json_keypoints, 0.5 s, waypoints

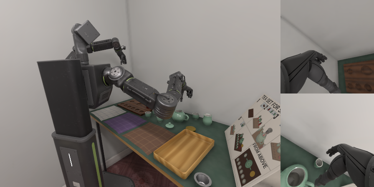R 353 -577 182, 10 -5 -99, 75 -65 11, 76, tips 13 -5 105, 20 84 105, 5 84 105, -8 34 55, -18 33 49. L 567 -18 440, 0 0 -100, -100 0 0, 81, tips 13 10 103, 18 -89 104, 3 -90 105, -11 -90 102, -24 -88 86. Base. Camera -581 -550 483, 91 31 -27, 30 -95 -6
{"right": {"points": [341.3, -571.5, 301.4, 316.8, -546.1, 177.1, 389.1, -608.6, 187.2], "thumb": [12.7, -4.8, 104.7], "index": [20.1, 84.0, 105.4], "middle": [5.1, 83.8, 105.3], "ring": [-8.4, 34.2, 55.2], "little": [-18.4, 33.5, 49.4]}, "left": {"points": [567.8, -18.0, 560.0, 517.1, -17.8, 440.2, 617.7, -17.9, 439.9], "thumb": [12.7, 10.3, 103.3], "index": [17.7, -89.0, 104.2], "middle": [3.4, -89.5, 105.2], "ring": [-10.5, -90.1, 102.1], "little": [-23.7, -87.9, 85.7]}, "base": [0.0, 0.0, 0.000]}

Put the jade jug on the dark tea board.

{"right": {"points": [245.2, -604.6, 241.8, 211.9, -570.1, 121.9, 277.6, -639.5, 121.7], "thumb": [12.7, -4.7, 104.7], "middle": [5.0, 84.0, 105.3], "ring": [-8.4, 34.2, 54.5], "little": [-18.2, 33.5, 49.4]}, "left": {"points": [567.8, -18.0, 559.8, 517.5, -17.8, 439.8, 618.1, -17.8, 439.8]}, "base": [0.2, 0.0, 0.000]}
